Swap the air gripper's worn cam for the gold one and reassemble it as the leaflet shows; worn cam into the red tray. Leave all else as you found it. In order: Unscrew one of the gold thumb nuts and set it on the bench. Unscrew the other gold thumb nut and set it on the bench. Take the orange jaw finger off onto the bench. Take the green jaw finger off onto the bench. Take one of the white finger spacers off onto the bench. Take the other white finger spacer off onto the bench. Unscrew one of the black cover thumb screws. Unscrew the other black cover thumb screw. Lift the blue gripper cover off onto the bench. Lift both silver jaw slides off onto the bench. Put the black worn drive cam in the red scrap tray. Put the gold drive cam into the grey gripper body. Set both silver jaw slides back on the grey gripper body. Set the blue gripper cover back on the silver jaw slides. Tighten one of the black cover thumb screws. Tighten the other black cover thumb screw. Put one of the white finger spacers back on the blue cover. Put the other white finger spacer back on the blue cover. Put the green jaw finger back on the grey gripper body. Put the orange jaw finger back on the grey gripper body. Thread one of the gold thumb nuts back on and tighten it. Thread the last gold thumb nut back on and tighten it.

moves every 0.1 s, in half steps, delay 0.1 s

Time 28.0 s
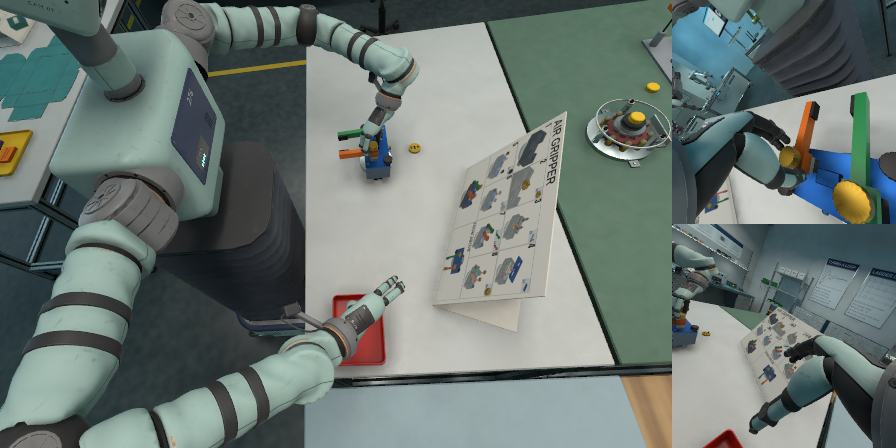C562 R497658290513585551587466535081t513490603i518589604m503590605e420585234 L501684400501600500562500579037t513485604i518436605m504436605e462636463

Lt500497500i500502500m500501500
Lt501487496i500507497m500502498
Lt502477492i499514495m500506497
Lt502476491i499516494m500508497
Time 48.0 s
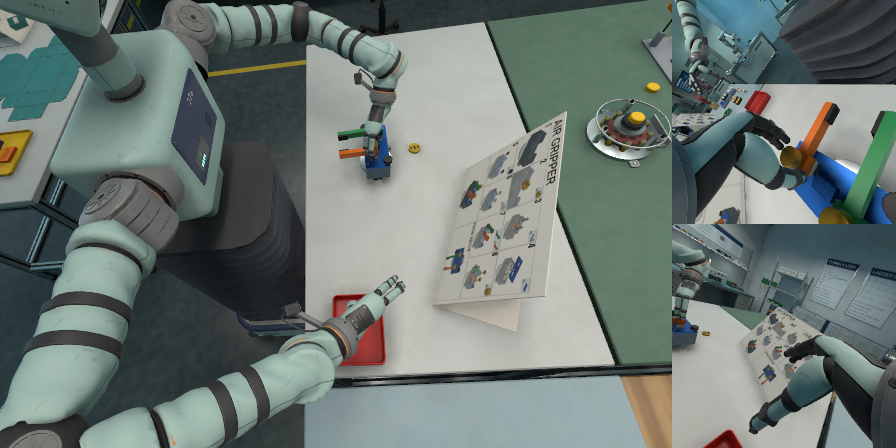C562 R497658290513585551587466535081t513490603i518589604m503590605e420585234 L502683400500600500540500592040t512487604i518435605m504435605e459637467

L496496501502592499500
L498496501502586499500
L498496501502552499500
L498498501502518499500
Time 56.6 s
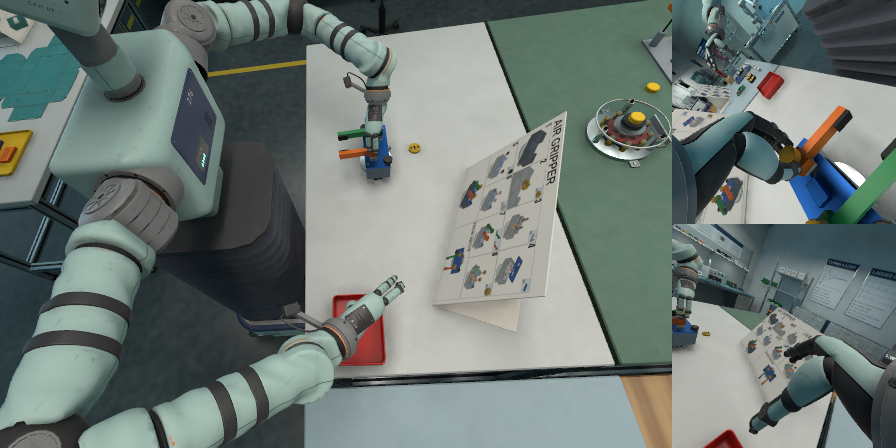C562 R497658290513585551587466535081t513490603i518589604m503590605e420585234 L501683400500600501499498600019t512477605i518445605m503445605e453634474

L497496500499406498500t503488497i499507498m501503499
L497498500499406498500
L497498500499406498500e490534490
L497496500500406500500
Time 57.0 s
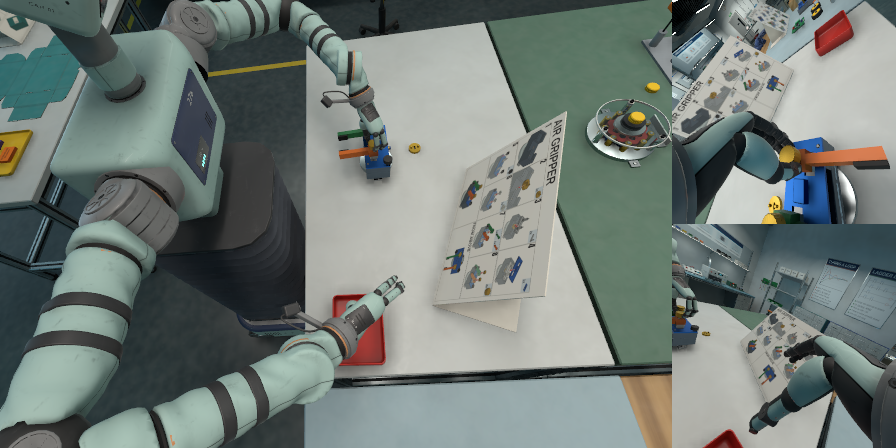C562 R497658290513585551587466535081t513490603i518589604m503590605e420585234 L501683400500600501433499574020t512477605i518445605m503445605e447635479

L500496500500404500500
L500498500502404499500
L497498500502406499500
L498496501502406499500
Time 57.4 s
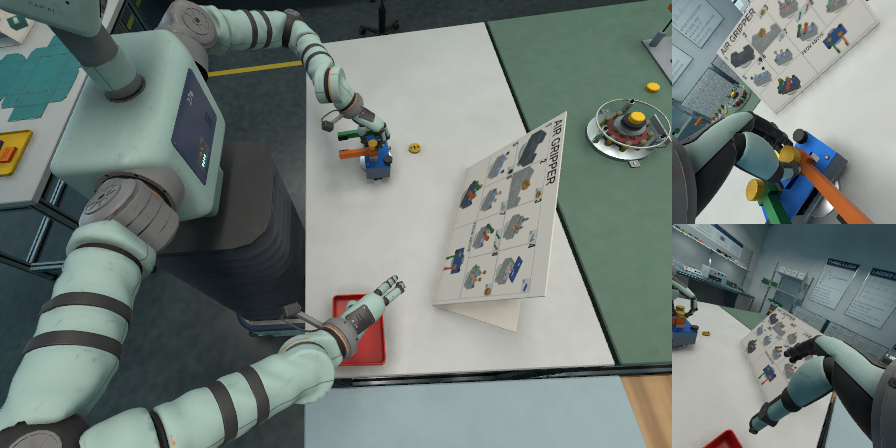C562 R497658290513585551587466535081t513490603i518589604m503590605e420585234 L501683400499600499401499510020t512477605i518445605m504445605e449645472

L498496501504410499500
L500492500504442499500e513540435
L500490500
L496492501
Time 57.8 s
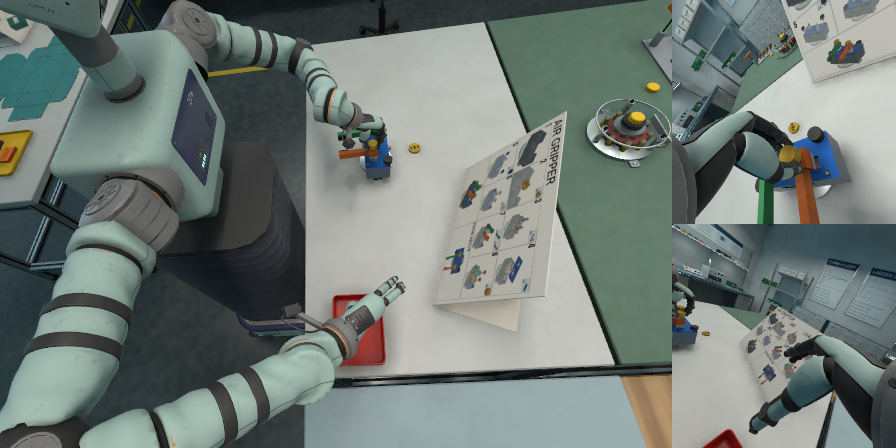C562 R497658290513585551587466535081t513490603i518589604m503590605e420585234 L502682400500600499413500451019t513477605i518444605m504445605e453655457

hold
hold
L498498501500500500500
L498496501
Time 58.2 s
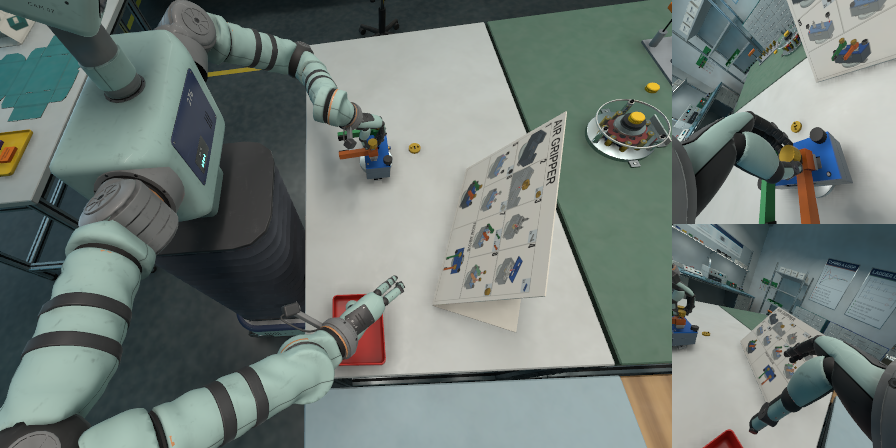C562 R497658290513585551587466535081t513490603i518589604m503590605e420585234 L501681400500600500413500450019t513477605i518444605m504445605e453655456

L500486497500504500500
L504476492500512500500
L516490471500534500500
L529514448500560500500
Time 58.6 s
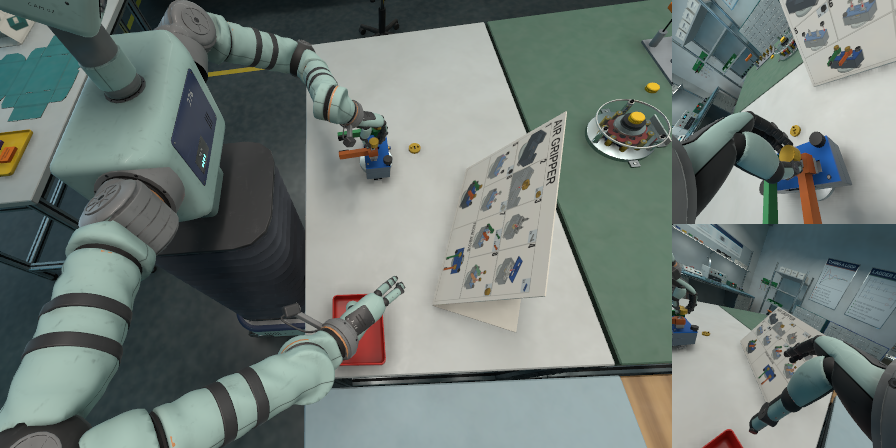C562 R497658290513585551587466535081t513490603i518589604m503590605e420585234 L503679398500600500410500457019t513477605i518444605m504445605e455654455

L537526435500576500500
L541528429499582498500
L541530429499584498500
L539532431497584500500
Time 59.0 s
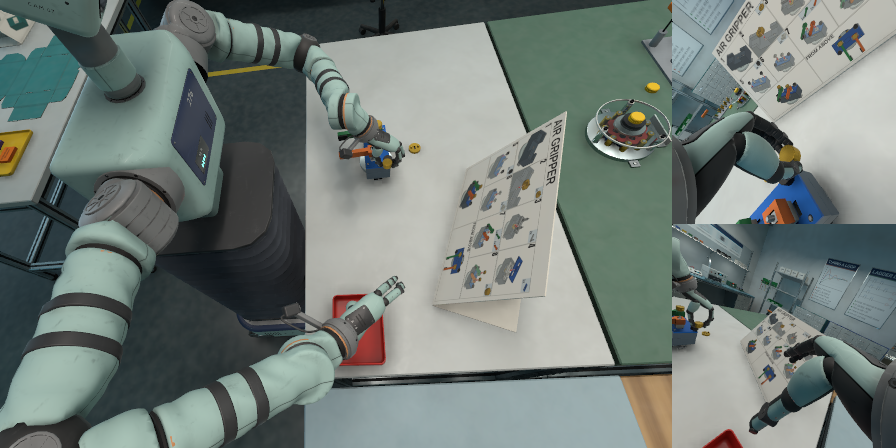C562 R497658290513585551587466535081t513490603i518589604m503590605e420585234 L511685383499600501401499513019t513477605i518444605m504445605e459650455

L535536436497576500500
L532544445496566498500
L522550462496546498500
L512554479499526498500t500489497m500502500
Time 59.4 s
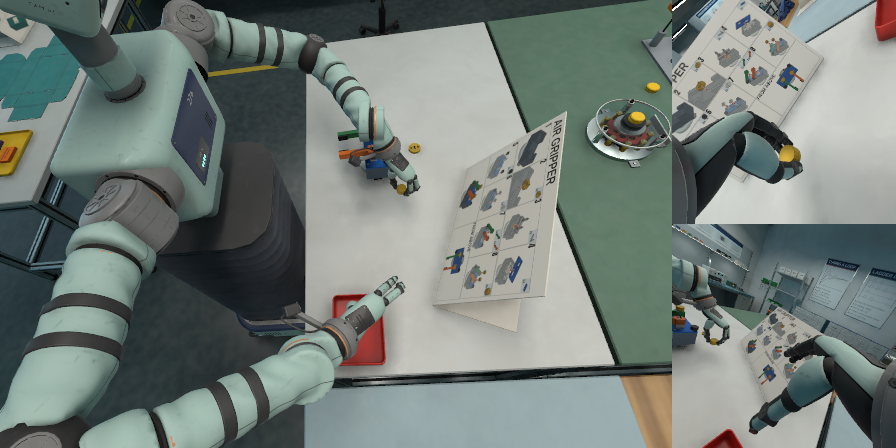C562 R497658290513585551587466535081t513490603i518589604m503590605e420585234 L519695369500600501422499562019t513477605i518444605m504445605e464647449

L504554492499512498500
L497550500e494516487
L496542501
L497532502
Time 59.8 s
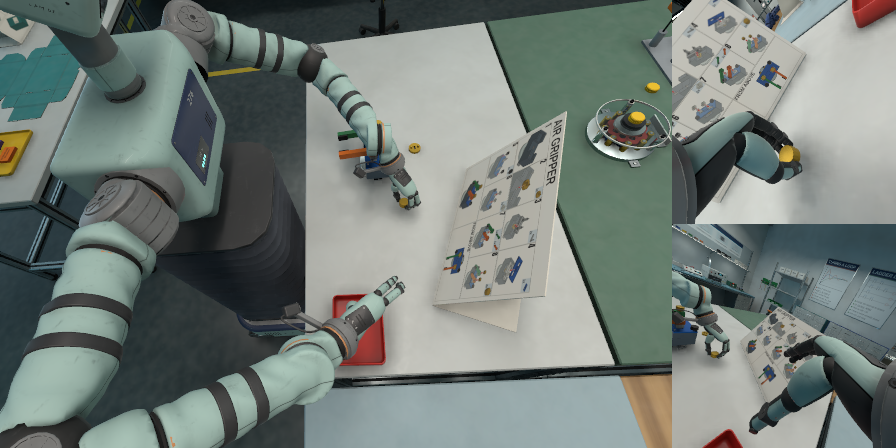C562 R497658290513585551587466535081t513490603i518589604m503590605e420585234 L520707367501600500427500568019t513476604i518444605m503445606e463650444

L498518504
L498504501500500500500
hold
L498496501
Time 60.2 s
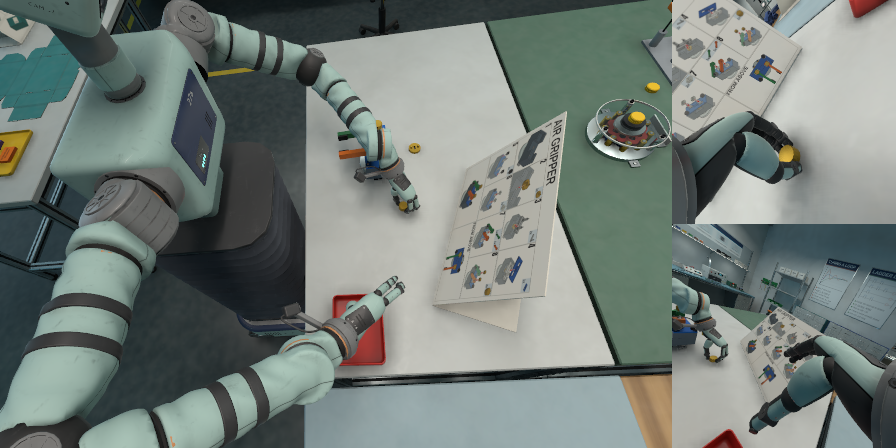C562 R497658290513585551587466535081t513490603i518589604m503590605e420585234 L520711367500600500427500568019t513476604i518444605m503445606e463652443

hold
hold
hold
L500496503
hold
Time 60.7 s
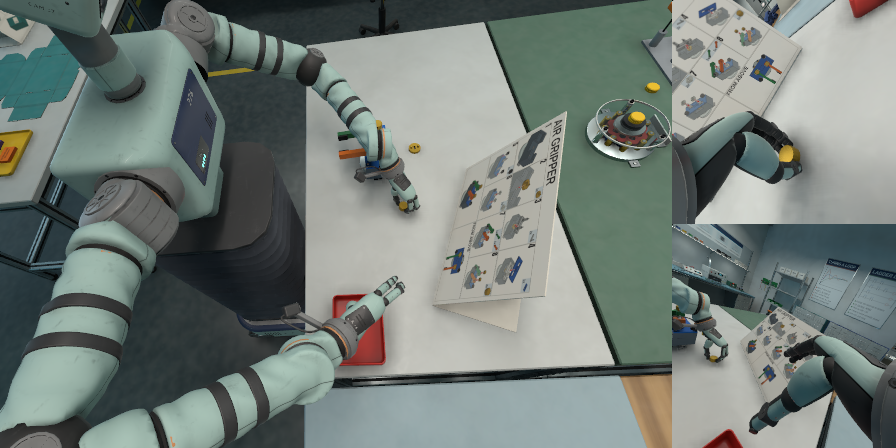C562 R497658290513585551587466535081t513490603i518589604m503590605e420585234 L520711367500600500427500568019t513476604i518444605m503445606e463652443

hold
Lt500491498i500506499
Lt500497499i500502499m500501499
Lt500501500i500499500m500499500
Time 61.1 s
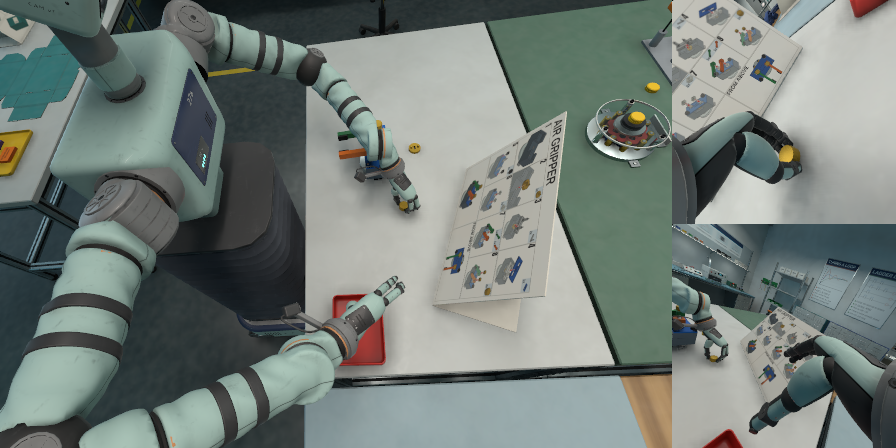C562 R497658290513585551587466535081t513490603i518589604m503590605e420585234 L521711367500600500427500568019t513476604i518444606m503445606e463651443

Lt500501500m500499500
Lt500502500i500498500m500498500
Lt500502500i500498500m500497500
Lt500505500i500495500m500494500
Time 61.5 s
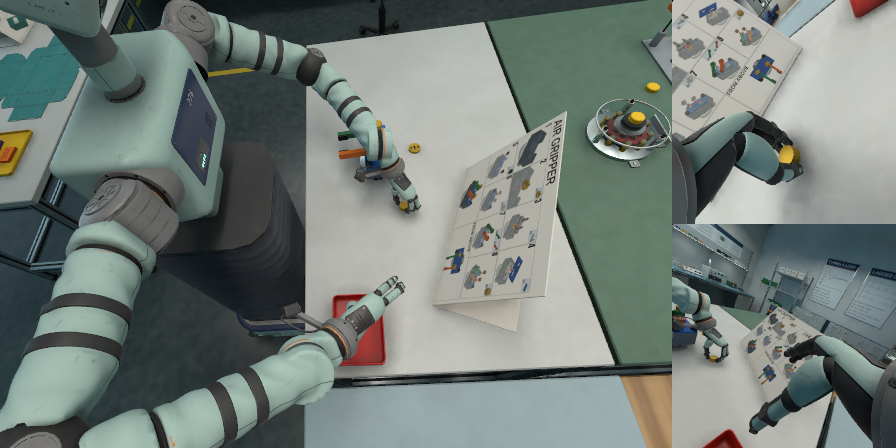C562 R497658290513585551587466535081t513490603i518589604m503590605e420585234 L520711367500600500427500568024t512479605i518442605m503443605e463651443

Lt500506500i500494500m500494500
Li499496500
hold
hold
hold
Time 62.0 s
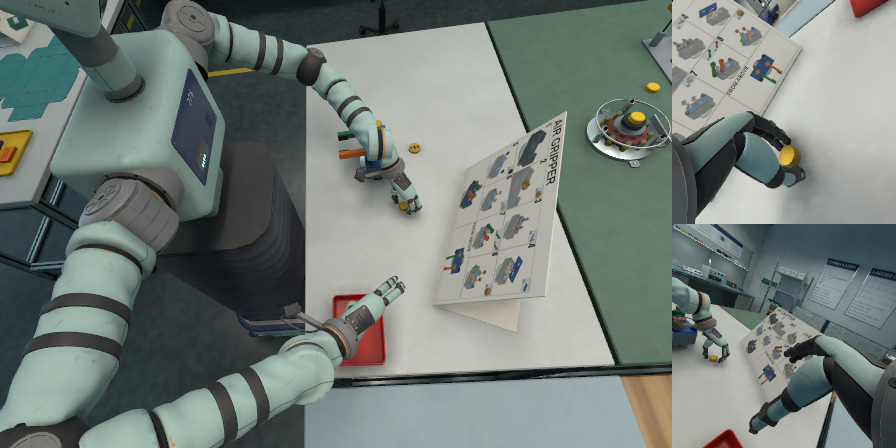C562 R497658290513585551587466535081t513490603i518589604m503590605e420585234 L521711367500600500427500568036t512485605i517437605m503437606e463651443

L497496502
L497480502
L497460502
L500438503
L498422504500502500500
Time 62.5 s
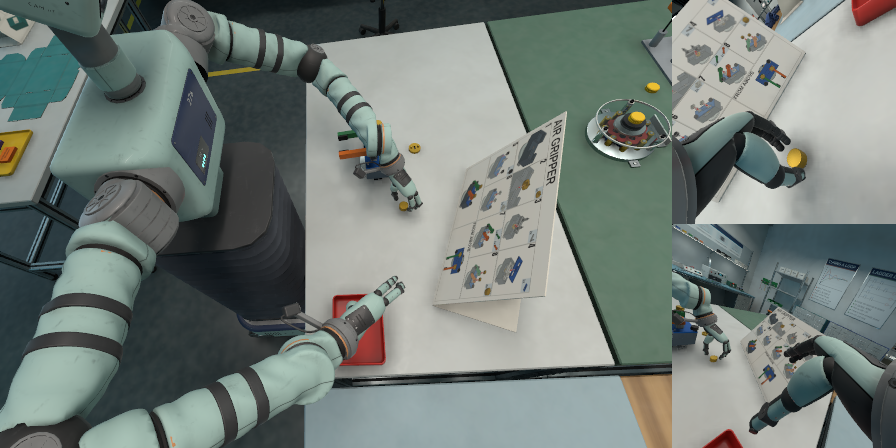C562 R497658290513585551587466535081t513490603i518589604m503590605e420585234 L520705367500600500427500568036t512485605i517437605m503436606e463650444

L492420520500516500500
L487424544500534500500
L479440567500554503500
L474458585500568503500
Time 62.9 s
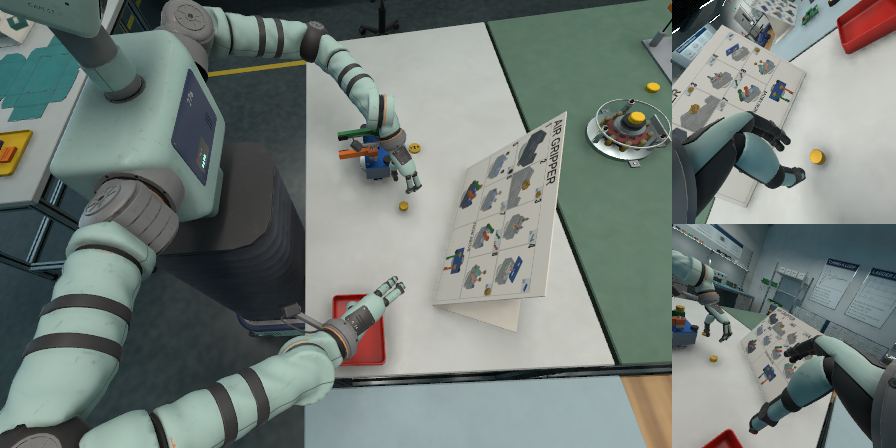C562 R497658290513585551587466535081t513490603i518589604m503590605e420585234 L519689374501600501441500580036t512485605i517437605m503436606e466641452

L473466593498576501500
L472470596498578501500
L472472596501578502500
L474472595501580502500
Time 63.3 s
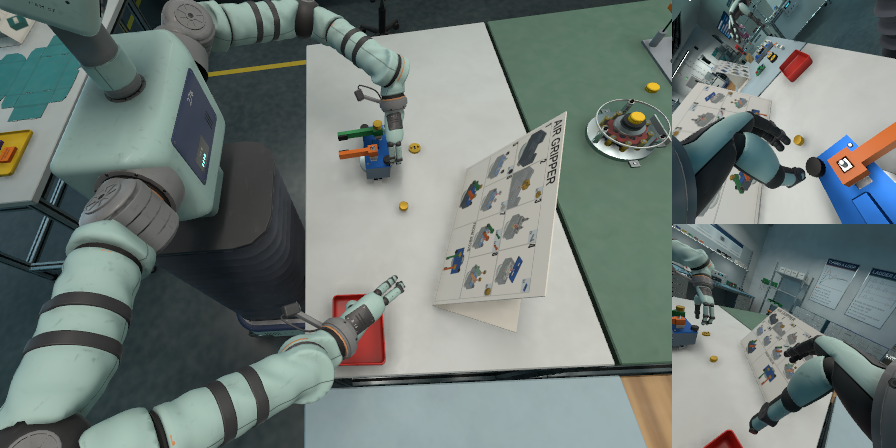C562 R497658290513585551587466535081t513490603i518589604m503590605e420585234 L513682394501600501494499600036t512485605i517437605m503436606e461633466

L474470595500580503500
L473474593500576503500
L477494575500562500500
L484518550500542500500
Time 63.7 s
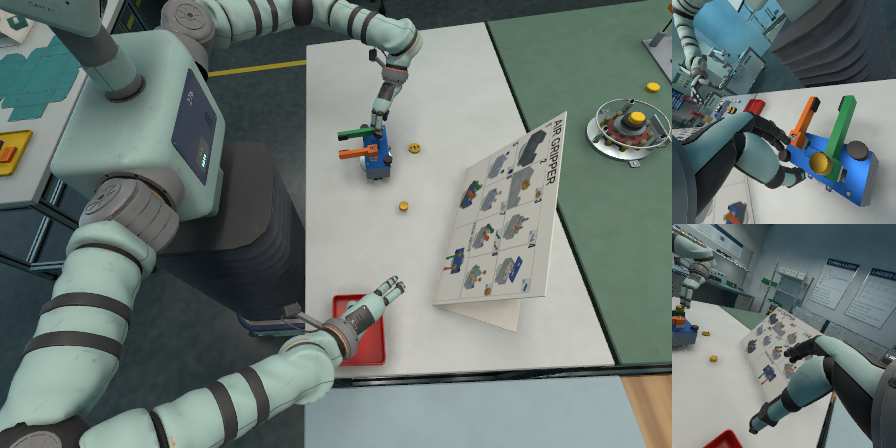C562 R497658290513585551587466535081t513490603i518589604m503590605e420585234 L507676414501600500549500587036t512485605i517437605m503436606e460628470

L491530526501522502500
L497530510
L497520502
hold
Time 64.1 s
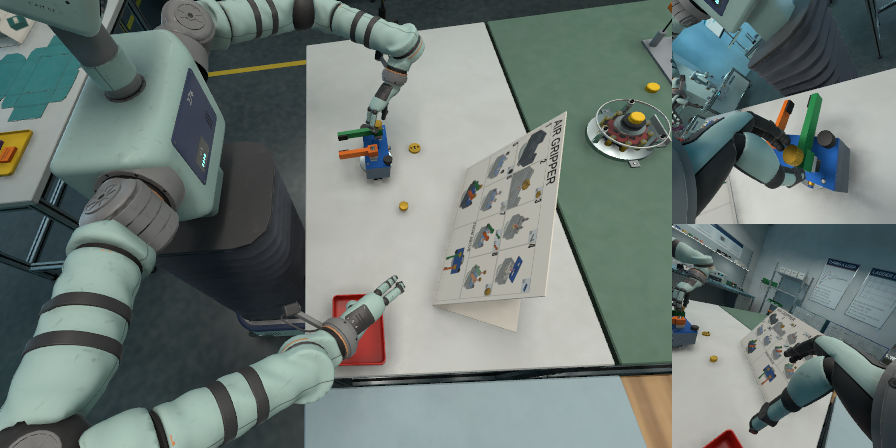C562 R497658290513585551587466535081t513490603i518589604m503590605e420585234 L506683419500600500561500579036t512485605i517437605m503436606e460629469

hold
hold
Lt500494500i500506500m500506500
L497498500t500489500i500511500m500511500
Lt501494499i500503499m500502499
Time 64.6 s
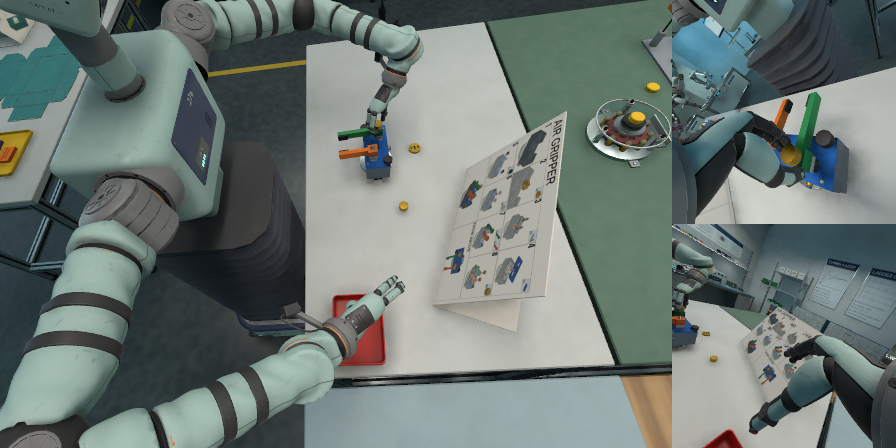C562 R497658290513585551587466535081t513490603i518589604m503590605e420585234 L506683419500600500561500579030t512482605i517440606m503440606e460630469

Lt502485496i500509497m500504498
Lt503475490i500516494m500507497
L498496501500498500500t503470486i499521492m500510496
L497496500500484500500t503471487i499522492
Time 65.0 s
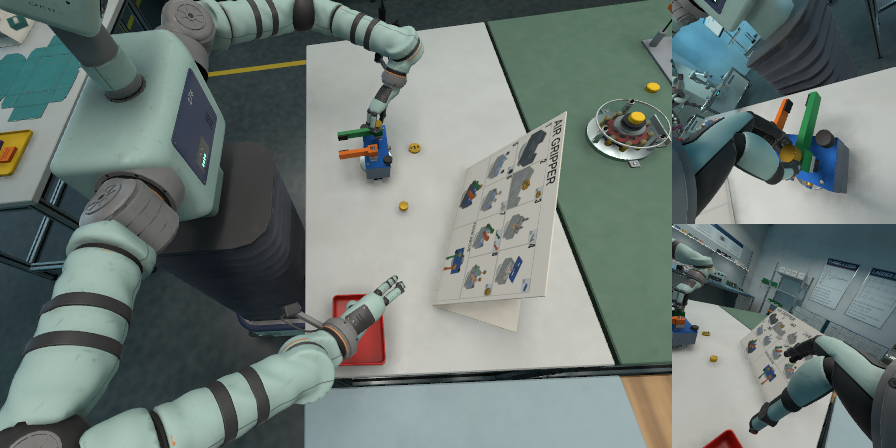C562 R497658290513585551587466535081t513490603i518589604m503590605e420585234 L506683418500600500561500579018t513475603i518443605m503445604e460630469

L496496501500468500500t503471487i499523491m501509497
L496496501500462500500
L498496501499462498500t506473488i499520492m501508497
L498496501499460498500t507478492i500516495m501507498
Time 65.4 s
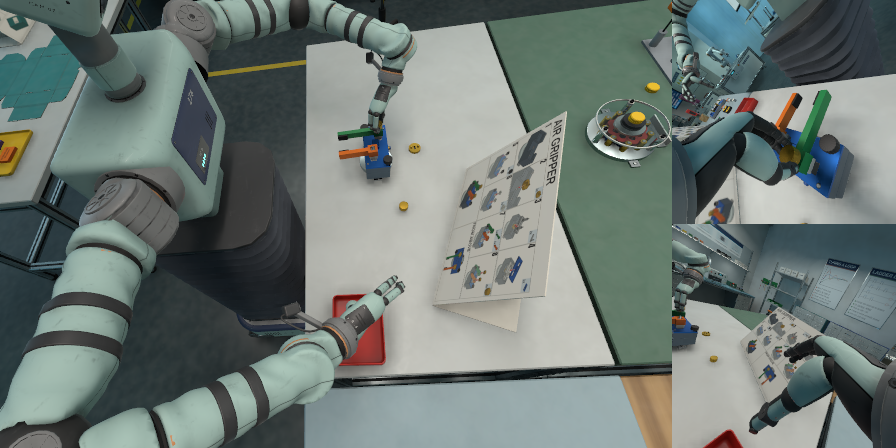C562 R497658290513585551587466535081t513490603i518589604m503590605e420585234 L506683418500600501541499591017t508475603i517445605m503445604e456631473

L498496501500460500500t509474490i500518494m500508497
L498496501500460500500t511471487i499519493m500510496
L500496500500460500500t513470486i499520492
L500496500499460498500t515470486
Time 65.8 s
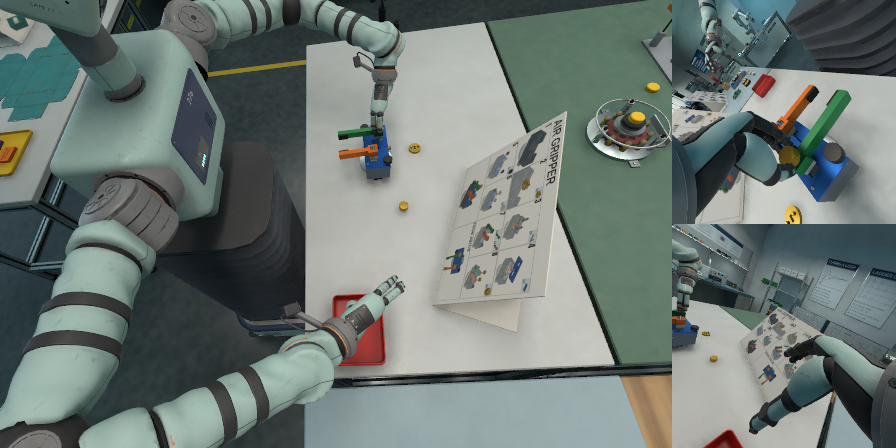C562 R497658290513585551587466535081t513490603i518589604m503590605e420585234 L506683418500600501512499599016t504474603i518446605m503445604e451631478

L498496501499460498500t517470486i497518492m501510496
L498496501500460500500i495518492
L498496501500464500500
L500496500500478500500t518472487i496517492m501511495
